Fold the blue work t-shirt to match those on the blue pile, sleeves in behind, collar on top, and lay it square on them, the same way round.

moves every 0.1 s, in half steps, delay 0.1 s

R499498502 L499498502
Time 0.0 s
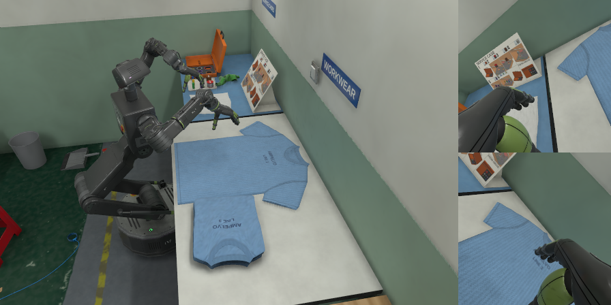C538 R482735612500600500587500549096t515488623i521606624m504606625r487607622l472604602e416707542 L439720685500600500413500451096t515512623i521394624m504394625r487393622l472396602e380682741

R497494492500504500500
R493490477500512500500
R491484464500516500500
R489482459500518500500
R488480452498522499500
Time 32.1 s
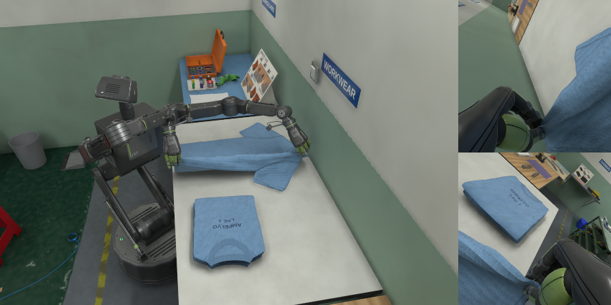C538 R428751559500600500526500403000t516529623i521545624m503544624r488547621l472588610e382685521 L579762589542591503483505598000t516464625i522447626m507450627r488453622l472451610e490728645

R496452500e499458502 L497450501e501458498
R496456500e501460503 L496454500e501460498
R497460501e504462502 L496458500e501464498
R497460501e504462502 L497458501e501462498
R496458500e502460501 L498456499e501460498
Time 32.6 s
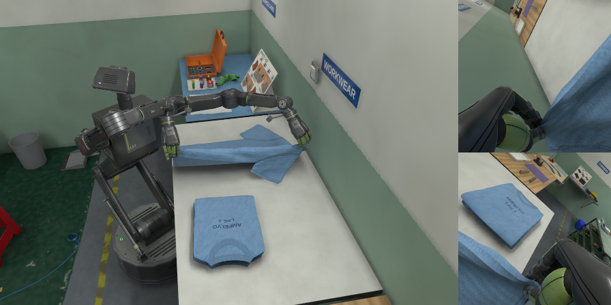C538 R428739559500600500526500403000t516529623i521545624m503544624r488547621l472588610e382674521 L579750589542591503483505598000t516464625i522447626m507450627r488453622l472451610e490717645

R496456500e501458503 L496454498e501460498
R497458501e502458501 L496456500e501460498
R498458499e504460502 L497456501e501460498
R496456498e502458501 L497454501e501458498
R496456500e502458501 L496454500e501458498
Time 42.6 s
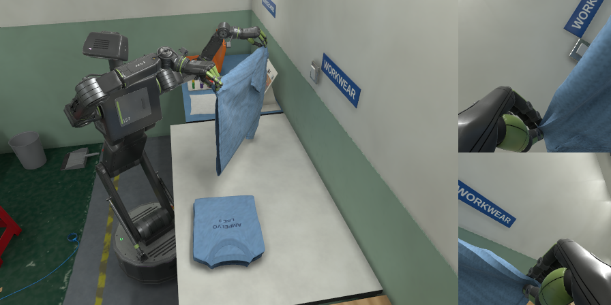C538 R480648546555582483578443476000t517530623i521547624m503544624r488547621l472588610e373635512 L536663690568571518427562530000t512463625i522448626m505449627r488453622l472451610e442703705

R493498492 L503496490500502500500 B500500504
R493496492500502500500 L503498488 B500500505
R492496489e495494502 L504498487500502500500 B500500506
R490498488500502500500 L505496485500504500500 B500500507
R488498488500504500500 L506496483 B500500508
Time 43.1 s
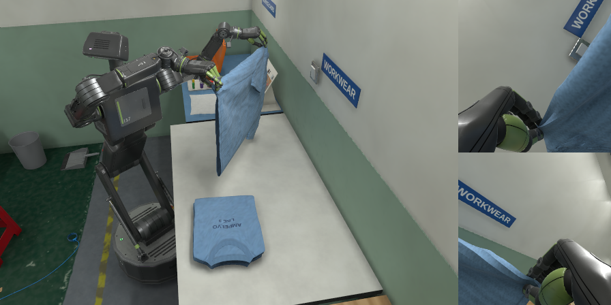C538 R480648545555582484578443476000t517530623i521547624m503544624r488547621l472588610e373635512 L536663690568571518427562530000t512463625i522448626m505449627r488453622l472451610e442702706

R489498486 L506496478500504500500 B500500509
R490498484498504499500 L508496475 B500499509
R488498483500504500500 L510498474500504500500e514502494 B500499510
R486496482500504500500 L510498474501506498500e514500494 B500500511
R487496480500506500500 L511496472 B500500513
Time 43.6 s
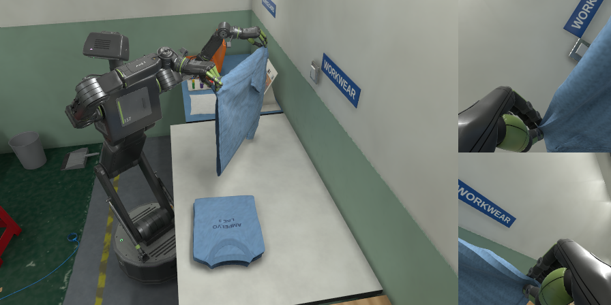C538 R480648545555582483578443476000t517530623i521547624m503544624r488547621l472588610e374635510 L536663690568571518427562530000t512463625i522448626m505449627r488453622l472451610e441701707

R487498480500506500500 L512498470500504500500 B500500513
R485498480500506500500 L513498469500506500500 B500500514
R483498476500506500500 L513496464500508500500 B500500514
R484498474500506500500 L514496462500506500500 B500499515
R483496472500506500500 L515498460498506499500 B500499516
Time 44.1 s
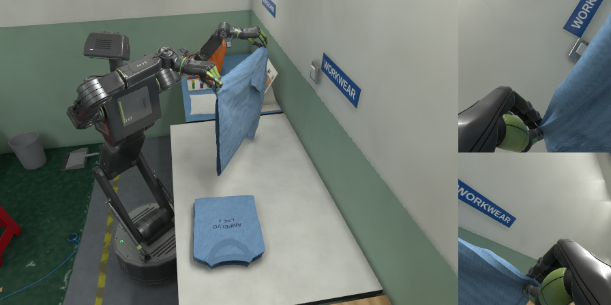C538 R480648545554582483578443475000t517530623i521547624m503544624r488547621l472588610e376635508 L536663690568571518427561530000t512463625i522448626m505449627r488453622l472451610e439698710

R482498473500506500500 L516498459498508499500 B500499517
R482498473500508500500e485494495 L517498460500508500500 B501500518
R482498473500508500500e485492495 L520496459500508500500 B501500519
R483498472500508500500 L521498457500508500500 B500500519
R482498469500508500500 L520498454500508500500 B500499519
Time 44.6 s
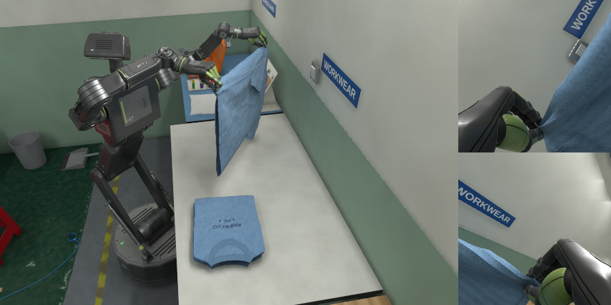C538 R480649545554582483578443475000t517530623i521547624m503544624r488547621l472588610e379634506 L536663690568571518427562530000t512463625i522448626m505449627r488453622l472451610e436694714

R477496469500508500500 L518496453501508498500 B500499520
R476496466500508500500 L517496451501508498500 B500499521
R479498465500508500500 L520496450500508500500e528488489 B500500521
R478498467500508500500 L523496449498508499500e528488489 B500500522
R480498468500508500500 L524498450498508499500e525486490 B500500523
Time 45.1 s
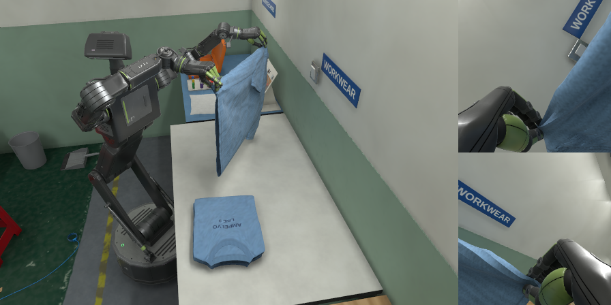C538 R480649545555582483578443475000t517530623i521547624m503544624r488547621l472588610e382635502 L536663689568571518427562530000t512463625i522448626m505449627r488453622l472451610e433690717

R478496467500510500500 L523498449500510500500e522486491 B500499523
R475496464500510500500 L523496444500510500500e528484487 B500499523
R476496462500510500500 L521496443500508500500 B500499523
R476498462500510500500 L523496444501510498500 B500500523
R476498462500510500500e477496487 L525498443500510500500 B500500524
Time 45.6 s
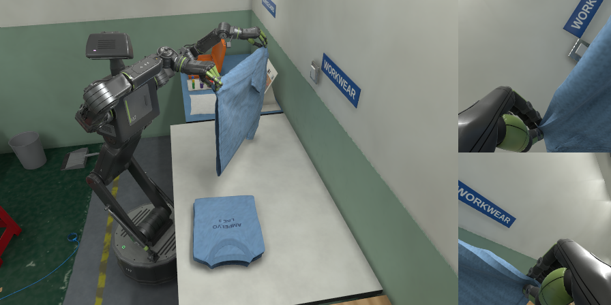C538 R480648545555582483578443475000t517530623i521547624m503544624r488547621l472588610e385635500 L536663690568571518427562530000t512463625i522448626m505449627r488453622l472451610e430686719

R477498464498510499500 L524498445500510500500 B501499524
R476498462498510499500 L525498443500510500500 B501499525
R475498459500510500500 L524498441500510500500 B500500525
R475498459502510501500 L525496439501510498500 B500500525
R475496464500510500500 L523496442498510499500 B500499525
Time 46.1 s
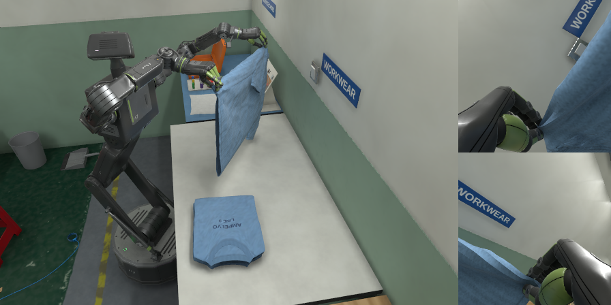C538 R480649545555582483578442475000t517530623i521547624m503544624r488547621l472588610e389635497 L536663690567572518427561530000t512463625i522448626m505449627r488453622l472451610e428682721

R475496464500510500500 L523498442498510499500 B500499525
R475498459500510500500e476500486 L524498441500510500500 B500499525
R475498459500510500500e476500486 L526498442500510500500 B500499525
R477498460500510500500e478502485 L527496440500510500500 B500500525
R476498462500510500500 L525496439501510498500 B500500525
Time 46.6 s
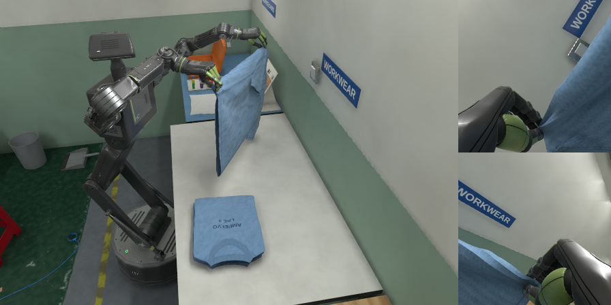C538 R480648545555582483578443475000t517530623i521547624m503544624r488547621l472588610e392636495 L536663690567572518427561530000t512463625i522448626m505449627r488453622l472451610e426678722

R477498464499510502500 L525498443501510498500 B500499524
R476496462500510500500 L524498445500510500500e529482481 B500499524
R475496459500508500500 L523494442500510500500 B500500524
R475498459500510500500 L524494441500510500500 B501500524
R477498464500510500500 L525498443498510499500 B501499524
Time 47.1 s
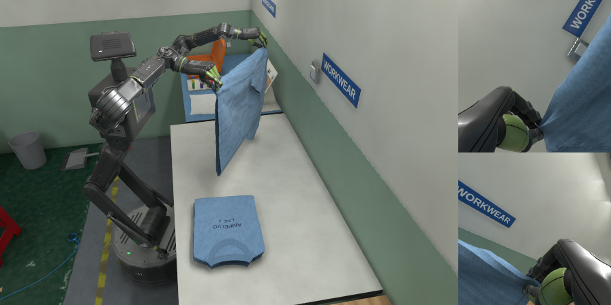C538 R480648545555582483578443476000t517530623i521547624m503544624r488547621l472588610e397637492 L536663690568571518427561530000t512463625i522448626m505449627r488453622l472451610e423673722

R480498464500510500500 L524498445498508499500 B500499524
R479498461500510500500 L523498444501508498500 B500499523
R475496464500508500500 L522494446501510498500 B500500522
R477496464500508500500e478502485 L522496446500510500500 B500500522
R479498465500510500500 L523498449500508500500 B500500522
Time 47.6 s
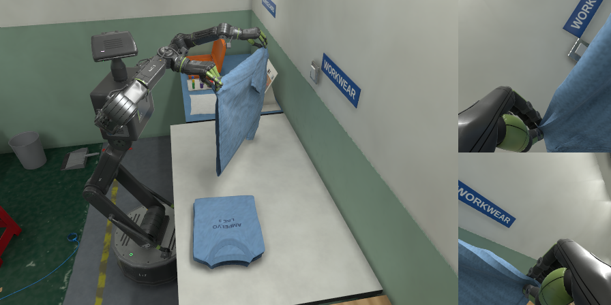C538 R480648545555582483578443476000t517530623i521547624m503544624r488547621l472588610e403639490 L536663690568571518427562530000t512463625i522448626m505449627r488453622l472451610e421670721

R480498468500508500500 L522498451500508500500 B500499522
R481498466500508500500 L522496451500508500500e526490479 B500499521
R481498466500508500500 L519496451501508498500e526488479 B500499520
R480500468500508500500 L519496451501508498500e526490479 B500500519
R482498469499508502500 L519498456500508500500 B500500519
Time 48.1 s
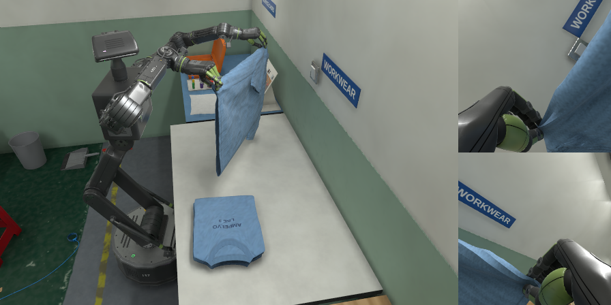C538 R480648546555582483578442476000t517530623i521547624m503544624r488547621l472588610e406640489 L536663690568571518427562530000t512463625i522448626m505449627r488453622l472451610e420668720

R483496472500508500500 L518498458500508500500 B500500519
R484498474500508500500 L517498460498506499500 B500499518
R482498473500506500500 L517496460500506500500 B500499517
R483498472500506500500 L517496461500506500500 B500500516
R484498472500506500500 L515496460500506500500 B500500515
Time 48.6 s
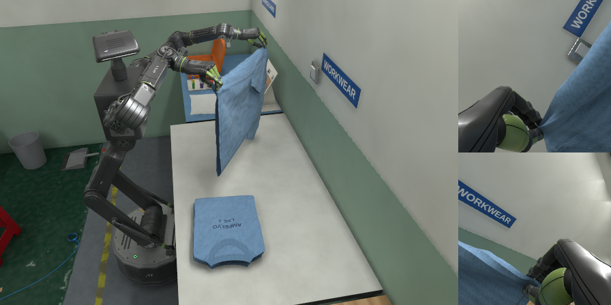C538 R480648546555582483578443476000t517530623i521547624m503544624r488547621l472588610e411643488 L536663690568571518427562530000t512463625i522448626m505449627r488453622l472451610e418667718

R486498478500506500500 L514498467500506500500 B500499515
R485498480500506500500 L515498469501506498500 B501499514
R487496480500506500500 L513498469501506498500 B501500513
R489496481500504500500 L512498470500504500500 B500500512
R489498481500504500500e486502491 L510498474500504500500 B500500512
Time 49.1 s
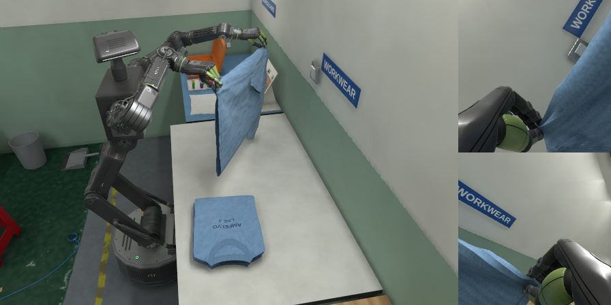C538 R480648546555582483578443475000t517530623i521547624m503544624r488547621l472588610e415645488 L536663690568571518427562530000t512463625i522448626m505449627r488453622l472451610e418666716

R486498482500504500500 L507496477498504499500 B500500511
R487498485500504500500 L507496477498504499500 B500500510
R489498486500504500500 L509498482500504500500e513492486 B500500508
R493498488 L509496482 B500500508
R492498489500502500500 L506496483500502500500 B500500507
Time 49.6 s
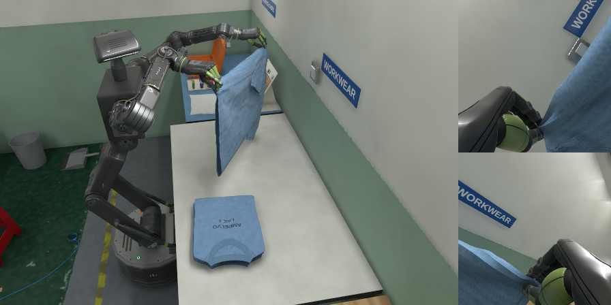C538 R480648546555582483578443475000t517530623i521547624m503544624r488547621l472588610e416645488 L536663690568571518427562530000t512463625i522448626m505449627r488453622l472451610e417665715

R491496491 L504498487500502500500 B500499506
R493496492500502500500 L501498489501502498500 B500499505
R495498493 L500496491501502498500 B500500504
R494498495500502500500 L501496494 B500500503
L500498496
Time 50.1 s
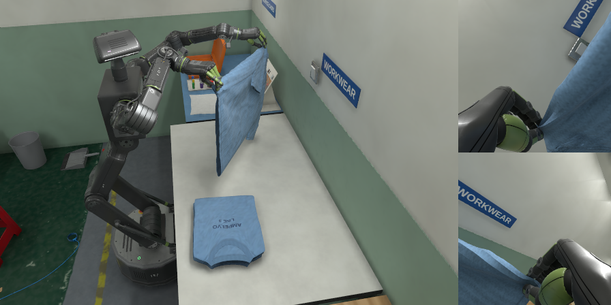C538 R480649545555582484579443476000t517530623i521547624m503544624r488547621l472588610e418646488 L535663690568571518427562530000t512463625i522448626m505449627r488453622l472451610e416665714

hold
R496498498
hold
hold
L497498501
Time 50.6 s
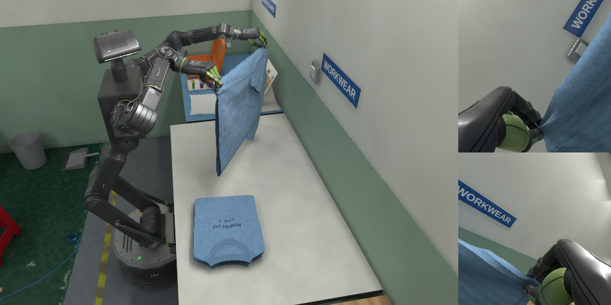C538 R480649545555582484578443476000t517530623i521547624m503544624r488547621l472588610e418646488 L536663690568571519427562530000t512463625i522448626m505449627r488453622l472451610e416665714

hold
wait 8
R507496503499498497500 L498494504498498499500
R518492509497498496500 L499488506499498497500
R525490508498496495500 L502486510498496495500
R530488503497494492500 L503484512496494494500
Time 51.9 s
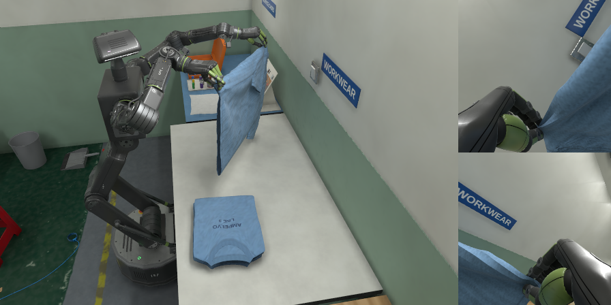C538 R483648547556581483578441477000t517531623i521547624m503544624r488547621l472588610e419646488 L536662691569570519428563528000t512463625i522448626m505449627r488453622l472451610e416665714

R536488500497494492500 L503482512497494492500
R540486500497492492500 L503478512497494492500
R546486502498490490500 L504478515498492490500
R552486503499490488500 L505476518498490490500
R558488504497490488500e512508503 L506478519496488489500
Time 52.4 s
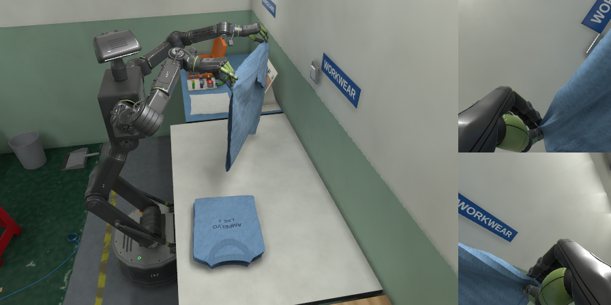C538 R495644547563576486574435484000t517531623i521547624m503544624r488547621l472588610e422648489 L538657695573565522431569522000t512463625i522448626m505448627r488453622l472451610e417665714

R562488506497490488500e512506503 L508480520497488488500
R566492505498488486500e517510506 L507486521497488488500
R570496507498486486500 L507490521497488488500
R573502509500486487500 L507494521497488488500
R577504511500486487500 L507498523499486488500
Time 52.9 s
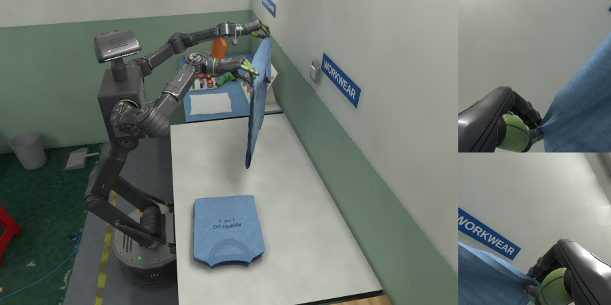C538 R517643550574567493567426494000t517531623i521547625m503544624r488547621l472588610e427652490 L541653702577557529438578511000t512463625i522448626m505448627r488453622l472451610e419669713

R581504512500486487500 L508500524500486487500
R580504514500486487500e532510522 L509500522500486487500
R579504516500486487500e532506526 L507498521499486488500
R578504518500486487500 L506496521499486488500
R575504519501486489500 L506498521499486488500
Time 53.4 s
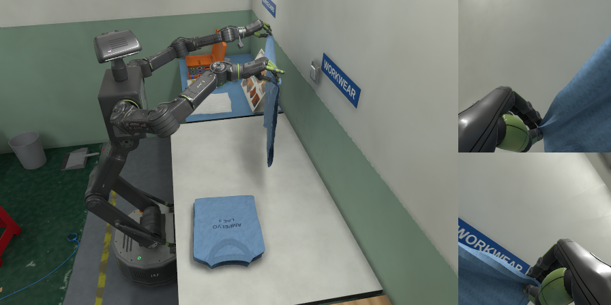C538 R538644553580560502560420502000t517531623i521547625m503544624r488547621l472588610e434655495 L544653708578550538445583503000t511463625i522448626m505448627r488453622l472451610e422673711

R575502519501486489500 L506498519501488489500
R573502520501488489500 L507500517501488489500e514504485
R568502520503488490500e540512546 L506498516501488489500e514504485
R560500518503488490500e539510548 L504496515502490492500e518510486
R554496517503490490500 L505496513501490494500
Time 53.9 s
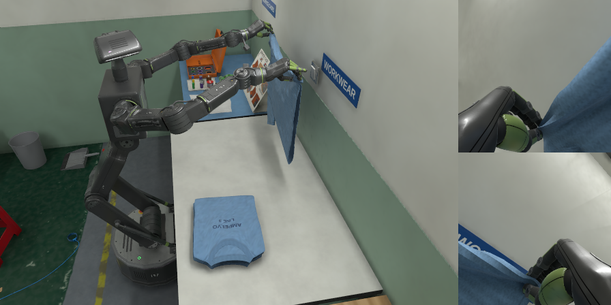C538 R560646559585552513551414508000t517531623i521547625m503544624r488547621l472588610e446659507 L547653713578542547454589497000t511463624i522448626m505448627r488453622l472451610e425677708

R548498516502492492500 L503500512501490494500
R541500516503494495500 L502498510501492494500
R531498513502494496500 L500498509500494496500
R524496510500496496500 L499496506499496497500
R512496503 L498496504
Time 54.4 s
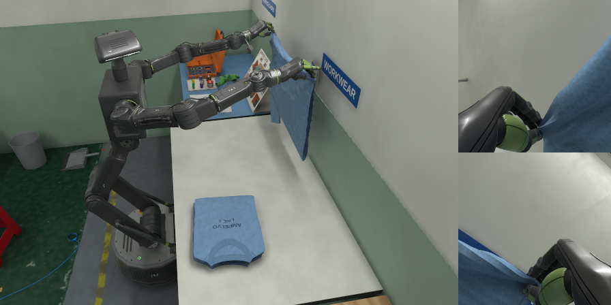C538 R572646564586547519546412511000t517531623i521547625m503544624r488547621l472588610e452661517 L548653716576539553458591494000t511463624i522448626m505448627r488453622l472451610e428678705

R500496500501498498500
R496496500
hold
hold
hold
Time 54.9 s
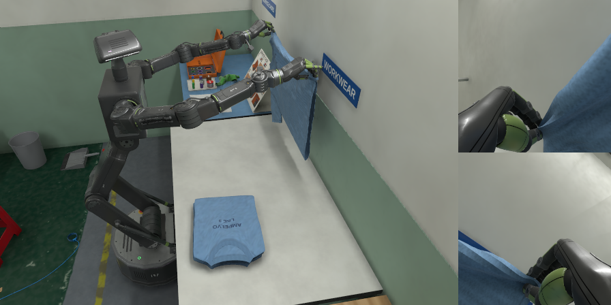C538 R572646564586547520546412511000t517531623i521547625m503544624r488547621l472588610e453662518 L548653716576538553458591494000t511463624i522448626m505448627r488453622l472451610e428678705

L495498502
R494498504 L493498501
L493498501
hold
hold
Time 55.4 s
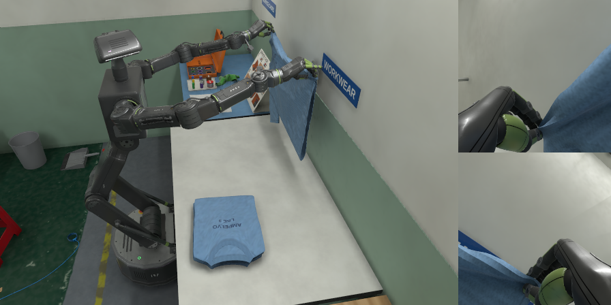C538 R572646565586547520546412511000t517531623i521547625m503544624r488547621l472588610e453662518 L548653717576538553458591494000t511463624i522448626m505448627r488453622l472451610e428678705

hold
hold
hold
hold
L496496500
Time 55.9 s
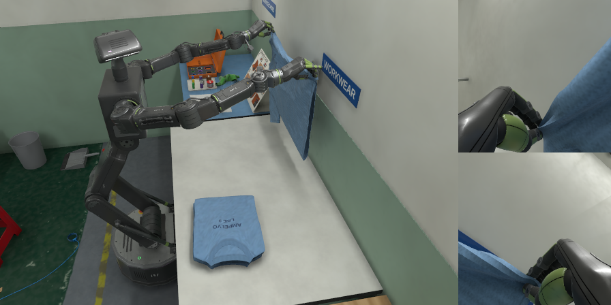C538 R572646565586547520546412511000t517531623i521547625m503544624r488547621l472588610e453662518 L548653717576539553458591494000t511463624i522448626m505448627r488453622l472451610e428678705

hold
hold
hold
R494498499 L496498500
R486500497499500502500 L487502498
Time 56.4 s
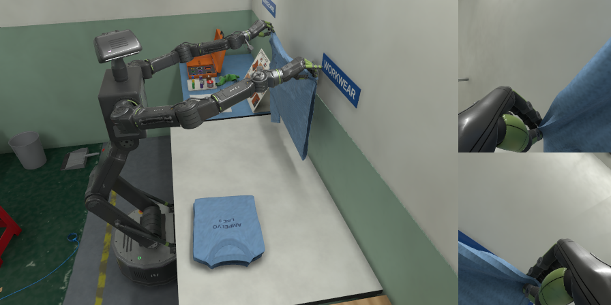C538 R572646565586547520546412511000t517531623i521547625m503544624r488547621l472588610e453662518 L548653717576538553458591494000t511463624i522448626m505448627r488453622l472451610e428678706

R478506496498500504500 L477506498501498503500
R471508495500500504500 L469508496499500506500
R467510495499500506500 L467510495499500506500
R465512494499500506500 L465512494499500506500
R462516495499500506500 L463516493498500508500
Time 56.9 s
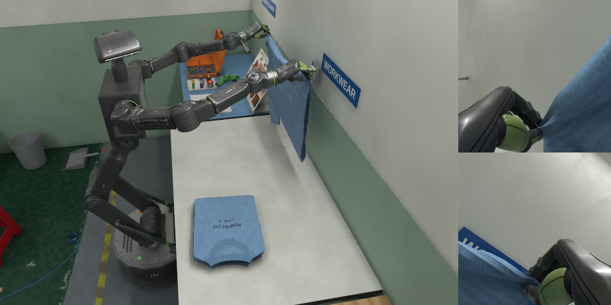C538 R566648564584551519549414511000t517531623i521547625m503544624r488547621l472588610e450661512 L542656716574542553454589494000t511463624i522448625m505448627r488453622l472451610e424680710

R461520494498500508500e480492473 L461518494498500508500
R457522492497500510500 L456522494498500508500
R454522493497500510500 L453524495500500509500e473500524
R453526493497500510500 L452526494499500511500
R451530492497500510500 L450528493497500512500
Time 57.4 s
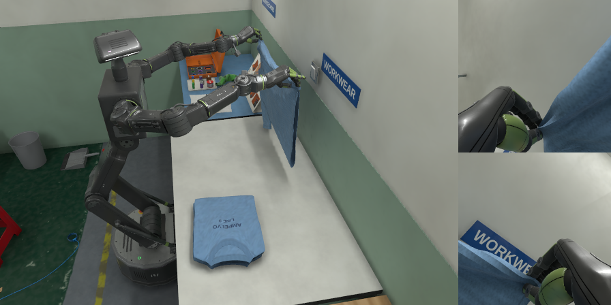C538 R553656562579558518557419513000t517531623i521547625m503544624r488547621l472588610e442661501 L529664714570549553447584493000t511463624i522448625m505448627r488453622l472451610e414681719

R448534493497500512500 L449534491497500512500
R446538492498498513500 L446538492498500513500i497520490
R444542491498498513500e473504469 L444542493498500513500
R442548492497498514500e469504467 L442548492497500514500
R440552491499496515500e469510467 L440554491497500514500
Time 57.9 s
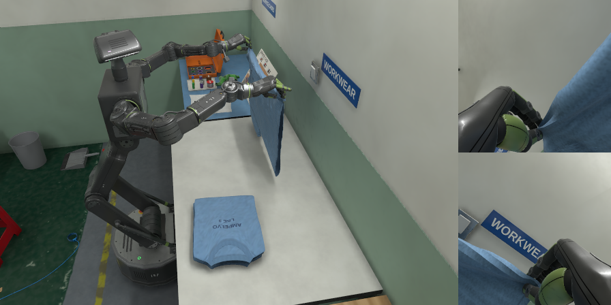C538 R540667559573566517564425515000t517531623i521547625m503544624r488547621l472588610e436662494 L516675712565556551438578492000t511463625i522449625m505448627r488453622l472451610e406683725

R440560491501496516500 L438558490497498514500
R440564491501496516500 L438562490498498517500
R438568490500494518500 L438566490498500517500
R437570487502494519500 L435570491497500516500
R437570487503494517500 L435570491497500516500e459506516
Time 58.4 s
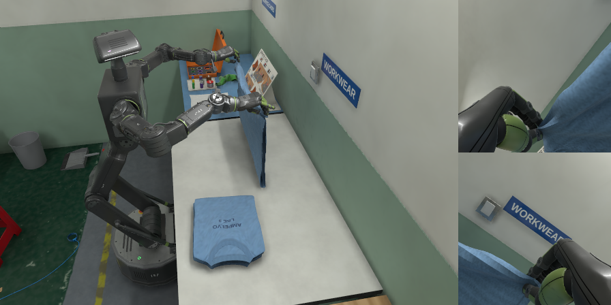C538 R524685557561576521575436517000t517531623i521547625m503544624r488547621l472588610e427668484 L500693709556566550428568490000t511463625i522449625m505448627r488453622l472451610e395687730

R438572490503494517500 L435570491498500517500e463506511
R436576489502494519500 L434574490498500517500e464510509
R436572489502496519500 L436574489497500516500e463506511
R436574489505496518500 L435572491497500516500
R438570490503496517500 L437566492497500516500
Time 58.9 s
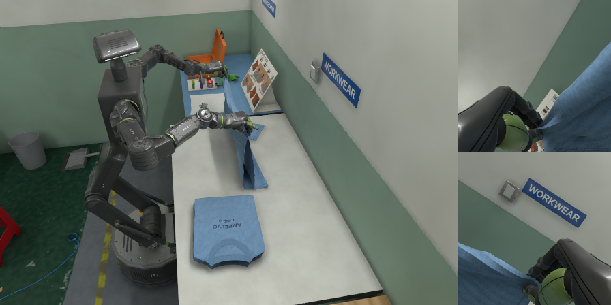C538 R504708554546585526584449519000t517531623i521547625m503544624r488547621l472588610e415678475 L480716706544575549418556489000t512462624i522449625m505449627r488453622l472451610e382689734

R440566491501496516500 L438564490497500516500
R440562491501496516500 L440562491499500515500t509467482
R441560489502498514500 L440560491499500515500
R444556491500498513500 L443556490498500513500
R444556491500498513500 L444554493498500513500
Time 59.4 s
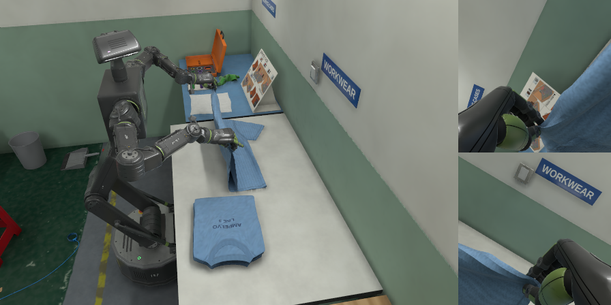C538 R488726551533590528590461521000t517531623i521547625m503544624r488547621l472588610e404684471 L464733703534581547411544488000t511457623i523447626m505451626r488453622l472451610e374692735

R446552492500498513500 L446550492497500512500
R448548493501500512500 L448548493497500512500
R450546493501500512500 L451546492499500511500
R454544493499498511500 L453544493499500511500
R457542492499498511500 L454540493497498510500
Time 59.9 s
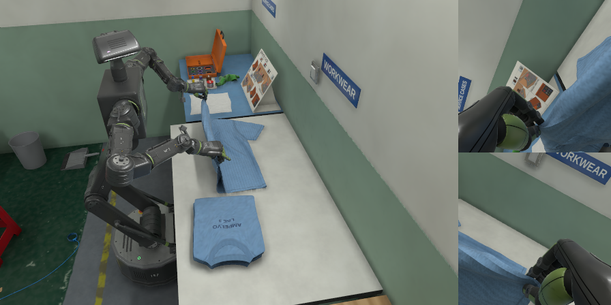C538 R474740549522593529593471521000t517531623i521547625m503544624r488547621l472588610e395687469 L450747701525585546407534488000t511457623i523447626m505451626r488453622l472451610e369693735

R459540493500500509500 L458538495497498510500
R461536494500500509500 L462534495500500509500
R462534495500498509500 L463534493500500509500
R467530495501498507500 L467532495498500508500
R470528494499500506500 L470528497499500506500
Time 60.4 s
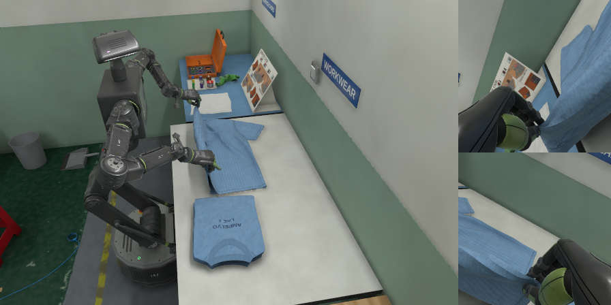C538 R464749548515594529595478522000t517531623i521547625m503544624r488547621l472588610e390688469 L440757700518587545405527487000t511457623i523447626m505451626r488453622l472451610e367694735

R473524496499500506500 L475524497500500504500
R475522497499500506500 L477522498498500504500
R479518497500500504500e496494500 L479520497498500504500
R489510499 L487510498
hold
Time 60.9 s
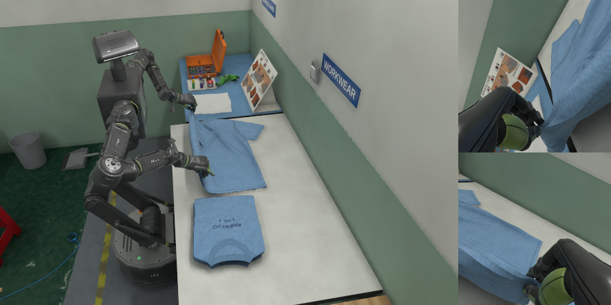C538 R457755546511595529596482522000t517531623i521547625m503544624r488547621l472588610e387688469 L434763699515588545404523486000t511457623i523447626m505451626r488453622l472451610e366695735

hold
hold
hold
R498498499
hold
R500498500
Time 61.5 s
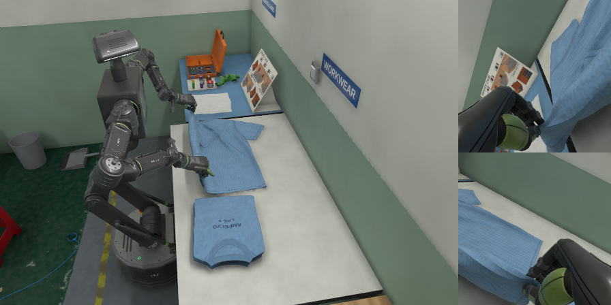C538 R457755546511595529596482522000t517531623i521547625m503544624r488547621l472588610e387687469 L434763699515588545404523486000t511457623i523447626m505451626r488453622l472451610e366695735

hold
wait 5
R492504498501500503500 L494506499501500503500
R485510499 L487510498500500504500
R479512498501500503500 L483512498498500504500
R477514498500500504500e495492497 L480514499498500504500
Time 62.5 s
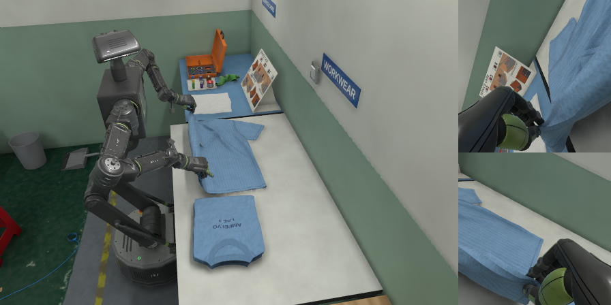C538 R456757546510595529596483522000t517531623i521547625m503544624r488547621l472588610e386687469 L432765699513588545403521486000t511456623i523447626m505451626r488453622l472451610e366695735

R475518497499500506500 L479516498499500506500
R475520497499500506500 L477518498499500506500
R473520496500500504500 L475520497498498508500
R470522497501500507500e496494498 L473520496498498508500
R473524496501502507500e502492501 L473520496500500509500
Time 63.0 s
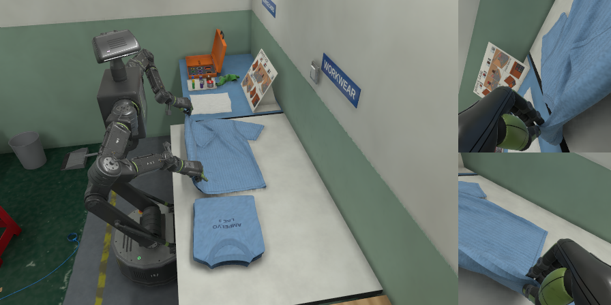C538 R449762545506596529597488522000t517531623i521547625m503544624r488547621l472588610e384686468 L426770698508590544402516486000t511457623i523447626m505451626r488453622l472451610e365696735

R475524497501502507500e503496499 L473520496500500509500
R477524498501500507500e504498500 L473520496497498510500
R477526498500500509500e511498501 L473522496497498510500
R479526497499500506500e513498500 L472520498
R482526496497500505500e515500501 L472520498497500501500
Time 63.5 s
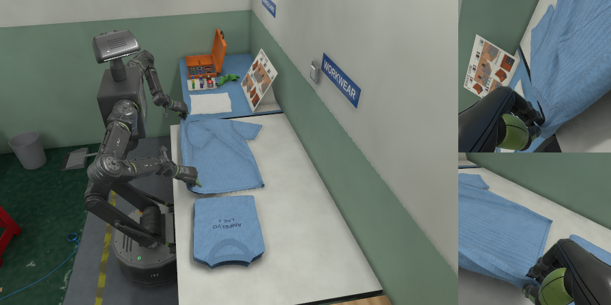C538 R441769544499595530598495521000t517531623i521547625m503544624r488547621l472588610e386685468 L418776697500590543401507485000t511457623i523447626m505451626r488453622l472451610e365698734

R484526497e515502501 L472520498497500496500
R485524499500500504500e521504499 L470518497496500494500
R489522499499500506500 L473516496496500494500
R496520500 L477514498496500494500
R502516501497500505500 L483512498497500492500
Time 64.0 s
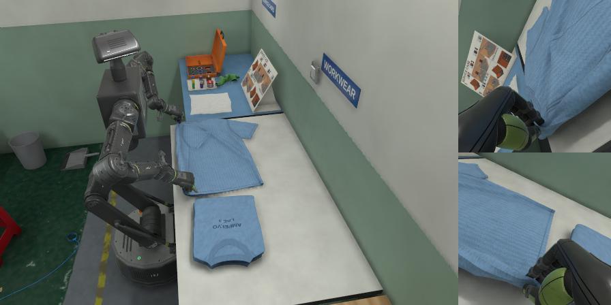C538 R437776544495596529598499521000t517531623i521547624m503544624r488547621l472588610e390685469 L411781696503591540402510484000t511457623i523447626m505451626r488453622l472451610e363698734

R505516503497500505500 L489510499497500492500
R513514502497500505500 L494508499497502492500
R516512503496500505500 L496506500500502491500i496523490m501513493
R521510503496500505500 L496504500500500491500t508467482
R521508503497500505500 L496504500497500492500i496524489
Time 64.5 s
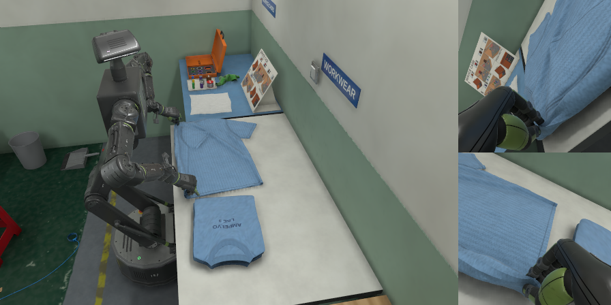C538 R439780544491596526598504520000t517531623i521547624m503544624r488547621l472588610e396688470 L408784695511592539403518485000t511456623i523447626m504451626r488453622l472451610e362700734

R521506503498500504500 L497504501499500493500t509468482
R518506504496500503500 L499502502499500493500
R518504504 L500500500499500493500
R516502503499500502500 L497500501500500496500i496525488
hold
